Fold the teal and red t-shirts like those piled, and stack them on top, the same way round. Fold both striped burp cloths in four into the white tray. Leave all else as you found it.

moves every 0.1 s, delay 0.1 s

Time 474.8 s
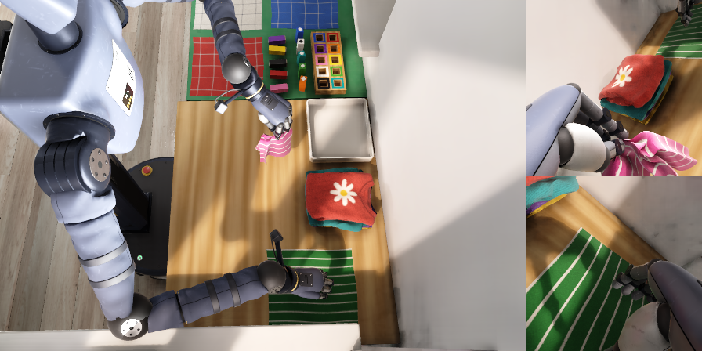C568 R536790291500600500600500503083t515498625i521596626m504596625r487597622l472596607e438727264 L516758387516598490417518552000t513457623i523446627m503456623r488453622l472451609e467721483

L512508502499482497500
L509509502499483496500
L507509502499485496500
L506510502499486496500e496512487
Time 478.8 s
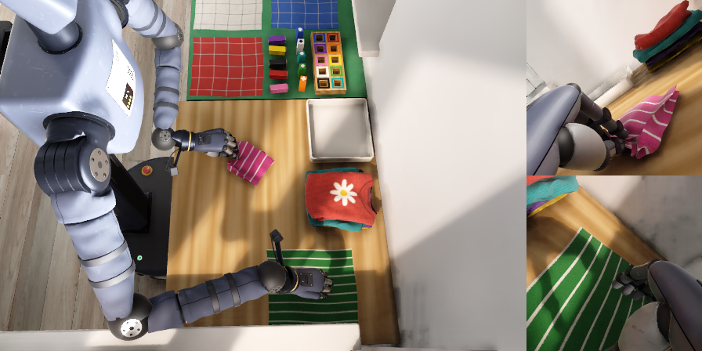C568 R536790291500600500600500503083t515498625i521596626m504596625r487597622l472596607e438727264 L483797388558582502418558498000t513456623i523445627m503454624r487450622l472449610e434751465

L500498501500502503500t502522502i499486500m500483502r501487499l500485500
L500497501500502504500t502522502i499485499m501485501r502493499l501493499
L500497500500502505500t500508500i500491499m501491499r501495499l501495499
L500496500500503505500t500501500i500498499m500495500
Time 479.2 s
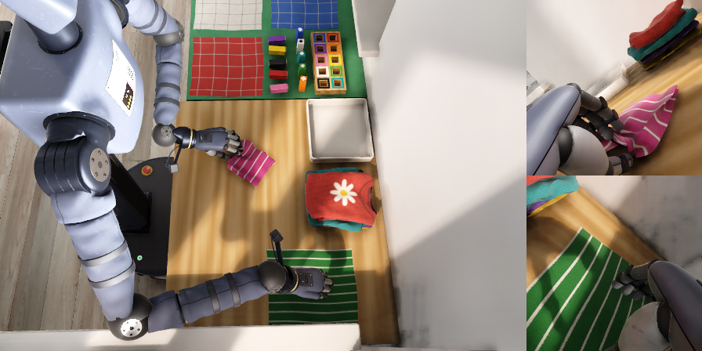C568 R536790291500600500600500503083t515498625i521596626m504596625r487597622l472596607e438727264 L483796388553585500415553500031t515477625i521431626m504433625r488433622l472432610e434750467

L500496501500504505500t500498500
L500496502500505506500
L500494503500506507500
L500493505499508508500
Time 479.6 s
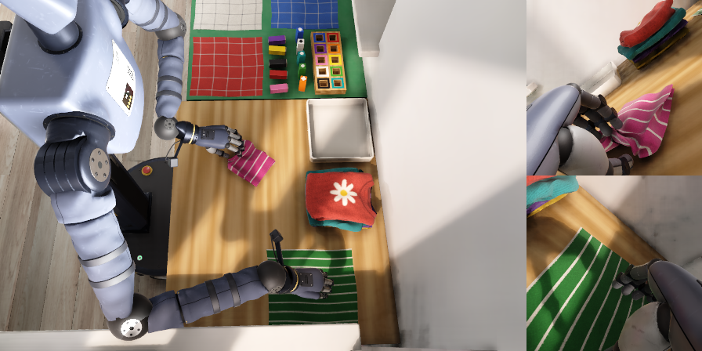C568 R536790291500600500600500503083t515498625i521596626m504596625r487597622l472596607e438727264 L482795388545589497411545506031t515476624i521430625m504430626r488430622l472428609e436748471

L499491506498510509500e512484523
L499490507499512509500e514480525
L499489508499513510500e514478526
L499489509499514512500
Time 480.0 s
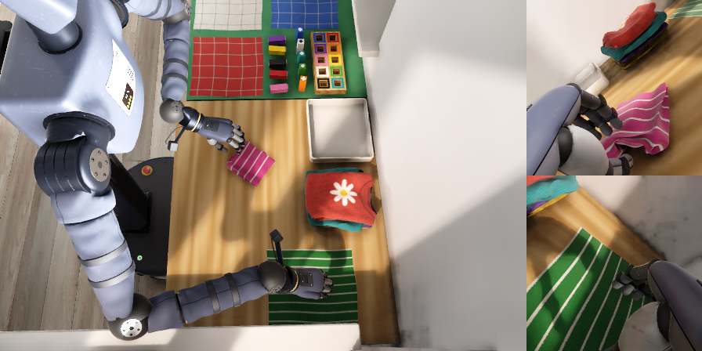C568 R536790291500600500600500503083t515498625i521596626m504596625r487597622l472596607e438727264 L482791391532594489408534519031t515476624i521430625m504430626r488430622l472428609e440742480

L499488509499515512500
L500488508500514512500
L500492505500509508500
hold
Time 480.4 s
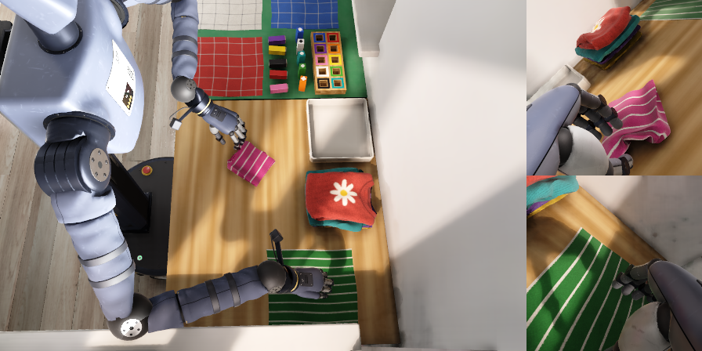C568 R536790291500600500600500503083t515498625i521596626m504596625r487597622l472596607e438727264 L481786394513598484409518538031t515476624i521430625m504430626r488430622l472428609e446731491

hold
L499500500
R499499502t500502500i500497500m500496500r500497500l500496502
R494495513500498499500t500510500i500489500m500488500r500489500l500488503 L500499502501501500500
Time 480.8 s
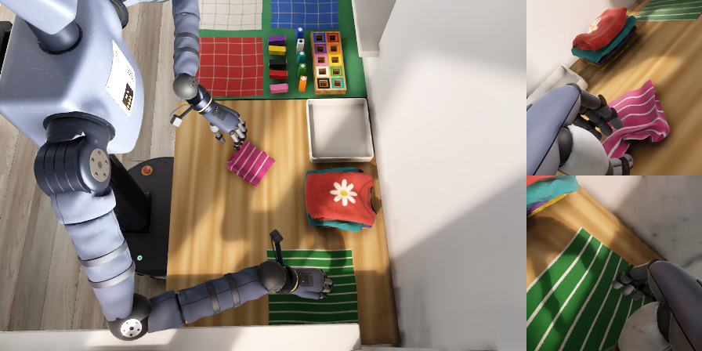C568 R536790291500600500600500503083t515498625i521596626m504596625r487597622l472596607e438727264 L480786394512598484410517539031t515476624i521430625m504430626r488430622l472428609e447729492

R488492524500496498500m500488500r500489500l500488502 L500497503501502500500
R485490530500494498500t500509499i500490499m500488500r500489500l500489500 L500497504501502501500
R485490531501493498500t500509500i500490500m500488500r500488500 L500497504502503501500
R485492530501493498500t500510500i500488500m500488500r500488500l500492499 L500498504502503500500
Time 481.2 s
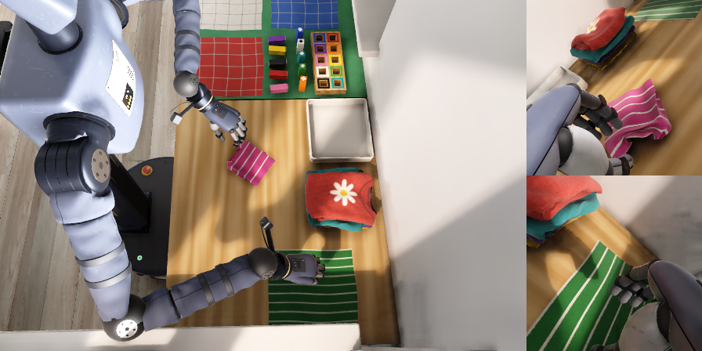C568 R531786301502600500599498510057t515509625i521583625m504581625r487583622l473579610e435727263 L480785396510598485410516542031t515476624i521430625m504430626r488430622l472428609e448727493

R484494529500493498500t500510500i500488500m500488500r500488500l500489500 L500498504502503500500
R484495530500492498500t500510500i500488500m500495500l500495500 L500499505502503501500
R484497530501491498500t500511500i500494500m500495500r500494500l500495500 L500499505501502501500
R484499530501491498500t500503500i500499500m500499500r500496500e496501500 L500499506501502500500
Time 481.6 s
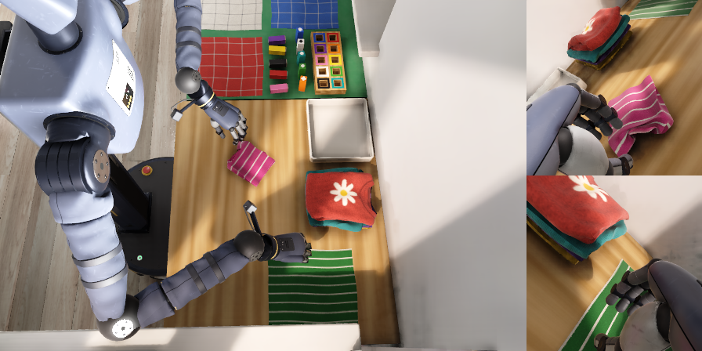C568 R525784314506600501598494521031t515521625i521568626m504569625r487569622l473570609e432728264 L480785398509599487412514546031t515476624i521430625m504430626r488430622l472428609e449725495

R484500530501490498500t501507498i500495499m500495499 L500499506502503500500
R483500529501490498500t500503500i500498500m500498500 L501500506502503500500
R483501529501489498500t500507498i500497499 L502500506502503500500
R483501529501488498500t501512497i500495498m500498499 L503500507501503501500
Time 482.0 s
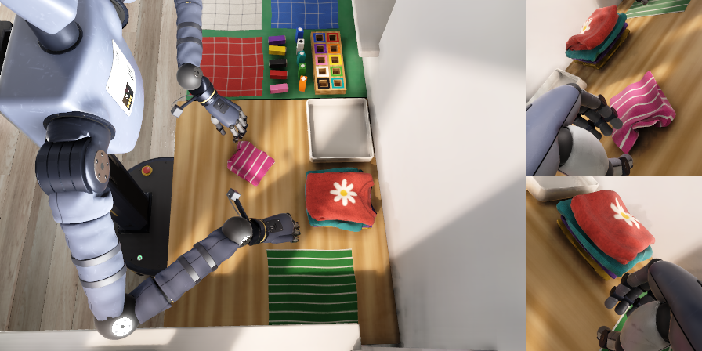C568 R517784326509600503593491535021t515528624i521565625m504565625r487566622l472568609e430729264 L480784400509599489414513550031t515476624i521430625m504430626r488430622l472428609e449722497

R484501529501488499500t500499500i500501500m500501500 L503500507501503501500
R483502529502487499500m500501500 L504500508502503500500
R483503528502486498500 L504500508502503500500e504489506
R483504528501486498500 L504500509502503500500
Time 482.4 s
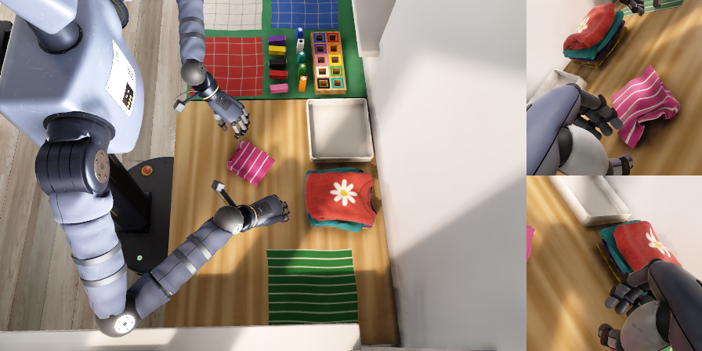C568 R510784339510599506585488552020t515530624i521565625m504565625r487566622l472568609e430731265 L482784404508599491417511554031t515476624i521430625m504430626r488430622l472428609e449719499

R483505529501486499500 L504500509501503500500
R482506529502485499500 L505500509501504500500
R482507528502484499500 L505500510502504500500
R482508527502483499500 L505499510502503500500
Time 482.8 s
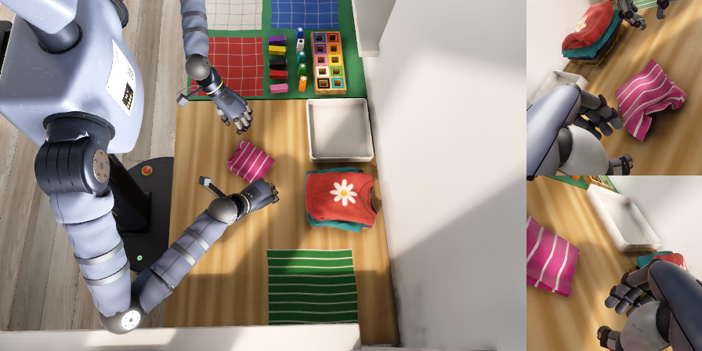C568 R502787352511599510571485569021t515528624i521565625m504566625r487566622l472568609e431732267 L484784407507599493420510559031t515476624i521430625m504430626r488430622l472428609e450715502

R483509526502484499500 L505499509502503500500
R490506516501490499500 L503500505
L501500502
R499500500
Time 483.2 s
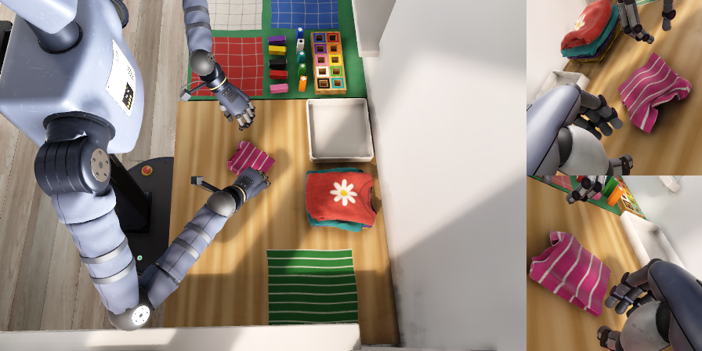C568 R497790360510599514557483581022t515528624i521565625m504566625r487566622l472568609e435733268 L485784411507600495422509562031t515476624i521430625m504430626r488430622l472428609e450711504

hold
R500500501t500503500i500497500m500497500r500497500l500497500 L500500500
R503502506499500501500t500505499i500498500m500499500
R505505511t500502500m500498500
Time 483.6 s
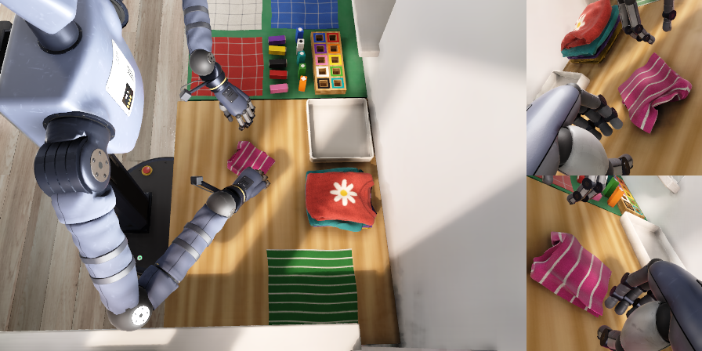C568 R497790360510599514557483580019t515530624i521564625m504564625r487565622l472566609e435733268 L485784411507600495422509561031t515476624i521430625m504430626r488430622l472428609e450711504

R505507512499500501500t500505499i500497500
R504508510498500501500t501513496i500493498m500496499
R503508508t500500501i500499500m500499500
R502509506499500501500t500503499i500498499m500498499
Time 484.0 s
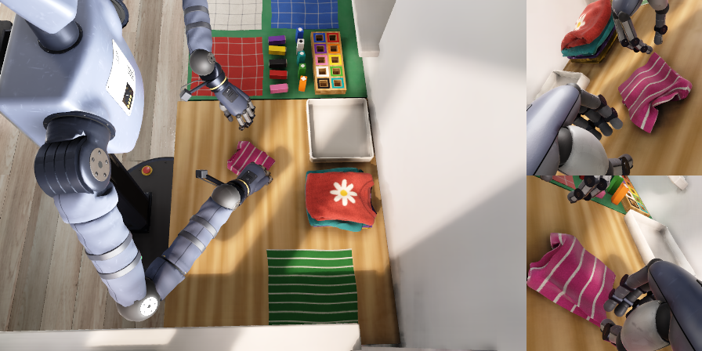C568 R499793365508599511557486581005t516539622i521558624m504561625r487563622l472565609e438736273 L485784411507600495422509561031t515476624i521430625m504430626r488430622l472428609e450711504

R502509504t499492503i500504502m500501501
R502510503i500503501
R501511502
R500511501t500498500
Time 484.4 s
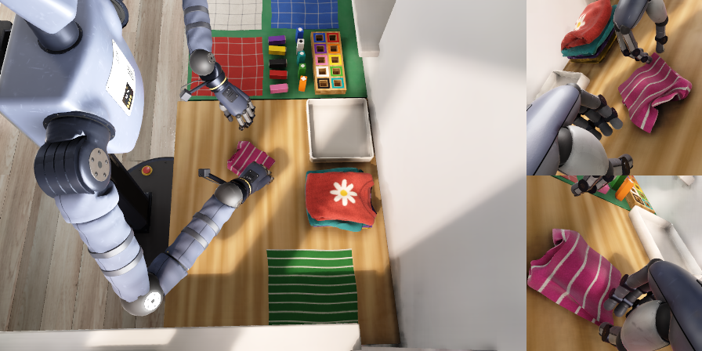C568 R499797367507599511557487581014t515532624i521562625m504562625r487563622l472565609e439738276 L485784411507600495422509561031t515476624i521430625m504430626r488430622l472428609e450711504

hold
R500502500
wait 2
Rt500504500i500496500m500495500r500495500l500496500
R500501501i500495500r500494500l500495500
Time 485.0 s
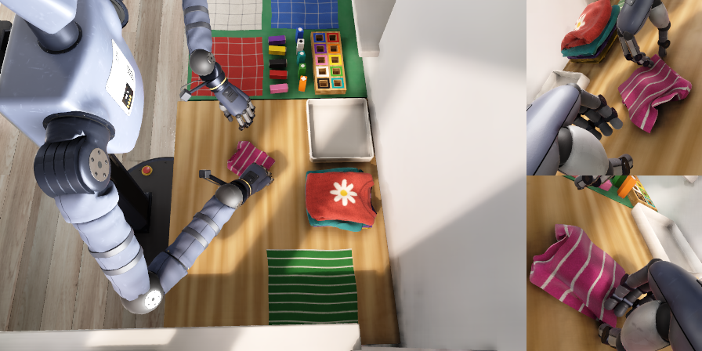C568 R499799367507599511557487581016t515531624i521562625m504562625r487563622l472565609e439739277 L485784411507600495422509561031t515476624i521430625m504430626r488430622l472428609e450711504

R501501502t500505500i500495500m500494500r500494500l500495500
Rt500504500i500495500m500494500r500494499l500495500
R501500501t500504500i500495500m500494500r500494500l500495500
R501500501t500504500i500494500m500494499r500494500l500495500
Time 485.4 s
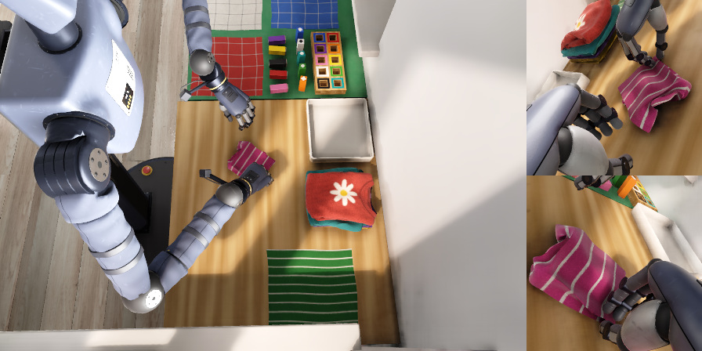C568 R500800368507599511557487581005t515536624i521557626m504556626r487556622l472559609e439740278 L485784411507600495422509561031t515476624i521430625m504430626r488430622l472428609e450711504

R501500501t500505500i500494499m500493499r500495500l500495500
R501501501t500506500i500493499r500495500l500494500
R501501501t500507499
Rt501511496i499495498m500497498
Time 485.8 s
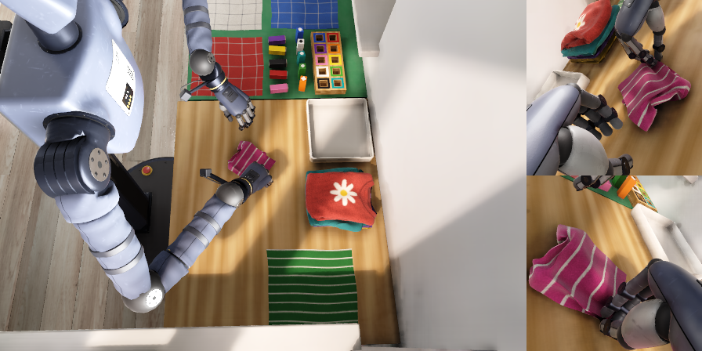C568 R500799368507599511557487581000t515537626i521551626m504550626r487549622l472552609e439740278 L485784411507600495422509561031t515476624i521430625m504430626r488430622l472428609e450711504

Rt502523491i498489496m501493497
Rt504533484i498483492m501491495
Rt504531484i498482492m501491495
hold
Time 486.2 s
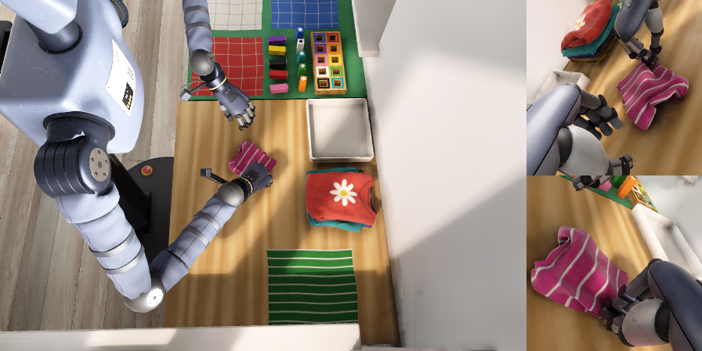C568 R500799368507599511557487581000t513545623i520550626m504546625r487547622l472549609e439740278 L485784411507600495422509561031t515476624i521430625m504430626r488430622l472428609e450711504

hold
Rt506527486m502492496
R499494501
R498482503500501500500
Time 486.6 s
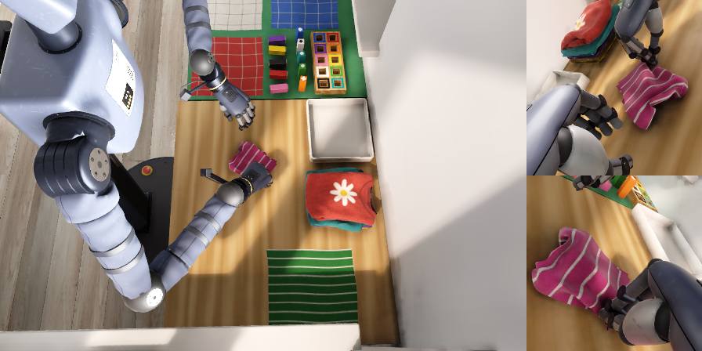C568 R500799368507599511557487581000t514547623i522549625m504547625r487547622l472549609e439740278 L485784411507600495422509561031t515476624i521430625m504430626r488430622l472428609e450711504

R497472505500502500500t504528485
R497468505500503500500i496481491
R497468505501503500500
R498468504501504499500t499499500i498498499m497504500r500504500l500501500
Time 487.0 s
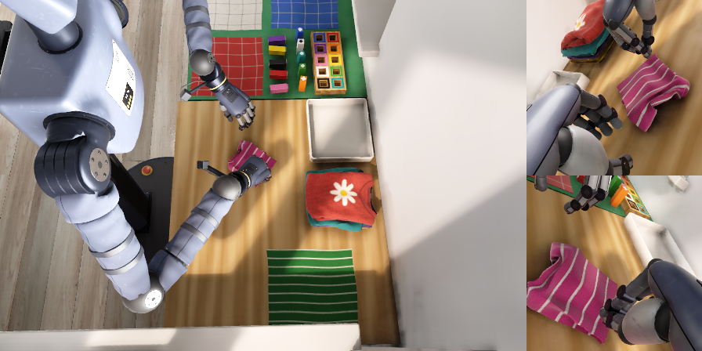C568 R499789370507599511559487579000t516546623i523550626m507546625r487547622l472549609e439740278 L485784411507600495422509561031t515476624i521430625m504430626r488430622l472428609e450711504

R499468504501505499500i498498499l501504500
R499468505501506498500t501511496i498491496m498500498
R499475504501505498500t503522490i498484493m500496497l500502500
R499487502t502516493i499487495m500497499
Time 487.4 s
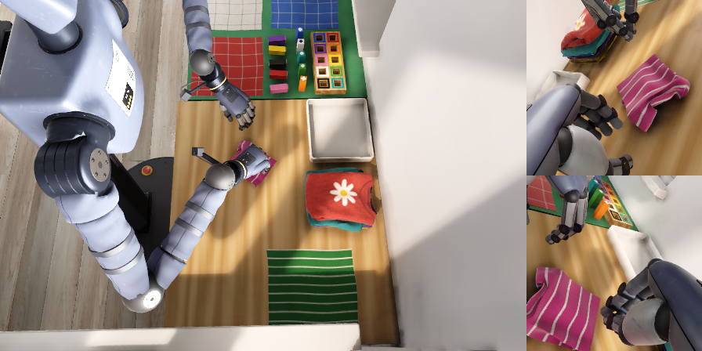C568 R498775372510599512565484575000t514547623i521553626m504548624r487551622l473552609e438740279 L485784411507600495422509561031t515476624i521430625m504430626r488430622l472428609e450711504

Rt501505497i499492497m499499500
Rt500496500i499497499m499501501
Rt500496501i499498500m499502501
Rt500498500i499497499
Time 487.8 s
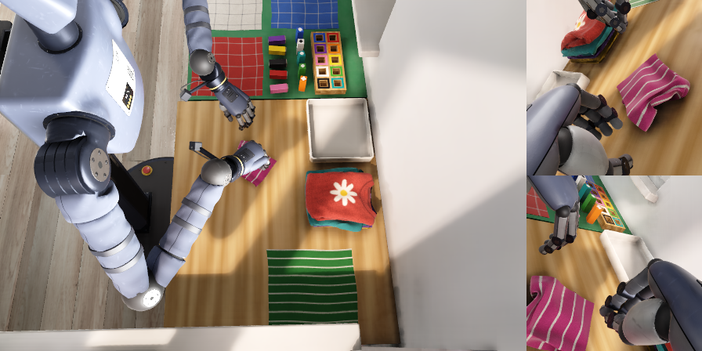C568 R498772372511599512566483573000t514547622i523552626m503548625r487551622l472553609e438741279 L485784411507600495422509561031t515476624i521430625m504430626r488430622l472428609e450711504

R500500500501501500500i500497499 L501500500t500501500i500499500m500499500r500498500l500499500
R499502497501506502500t500495500i501504501m499506501r500504500l499504500 L507500496499503502500
R497505494501511504500t500486501i502514502m500513501r500513501l499509501 L514500491498505503500
R497507493501514505500t500479501i501520502m500516501r500516500l500516500 L518500488497506504500
